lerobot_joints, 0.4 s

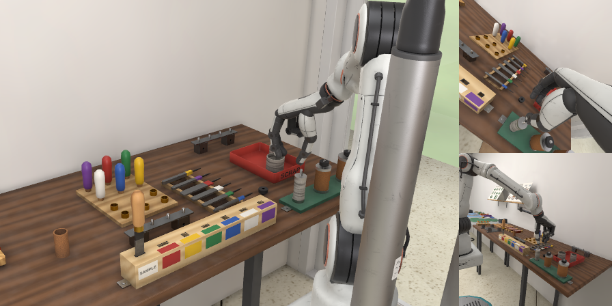R joints 49 7 112 32 56 -101, 501 -308 941, 5 0 -100, 99 15 5, 40, tips 21 36 177, 33 97 179, 10 97 178, -14 57 94, -31 56 82. Torso joints 419. Base. Camera -352 689 1512, 68 -62 -40, -66 -75 4
{"j1.pos": 49.4, "j2.pos": 6.6, "j3.pos": 111.7, "j4.pos": 31.6, "j5.pos": 56.1, "j6.pos": -100.8, "grip.pos": 29, "thumb_x.pos": 21.0, "thumb_y.pos": 36.0, "thumb_z.pos": 176.5, "index_x.pos": 33.4, "index_y.pos": 97.0, "index_z.pos": 178.5, "middle_x.pos": 9.5, "middle_y.pos": 96.7, "middle_z.pos": 178.3, "ring_x.pos": -13.9, "ring_y.pos": 56.9, "ring_z.pos": 93.5, "little_x.pos": -30.8, "little_y.pos": 56.1, "little_z.pos": 82.4, "t1.pos": 418.8, "forward.pos": 0.0, "left.pos": 0.0, "turn_left.pos": 0.0}

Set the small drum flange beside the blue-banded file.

{"j1.pos": 53.9, "j2.pos": 6.9, "j3.pos": 116.1, "j4.pos": 34.9, "j5.pos": 56.2, "j6.pos": -108.9, "grip.pos": 29, "thumb_x.pos": 21.2, "thumb_y.pos": 36.3, "thumb_z.pos": 176.6, "index_x.pos": 33.3, "index_y.pos": 96.9, "index_z.pos": 178.5, "middle_x.pos": 9.5, "middle_y.pos": 97.3, "middle_z.pos": 178.3, "ring_x.pos": -13.9, "ring_y.pos": 57.0, "ring_z.pos": 94.2, "little_x.pos": -29.5, "little_y.pos": 54.9, "little_z.pos": 84.5, "t1.pos": 418.9, "forward.pos": -0.1, "left.pos": 0.0, "turn_left.pos": 0.0}
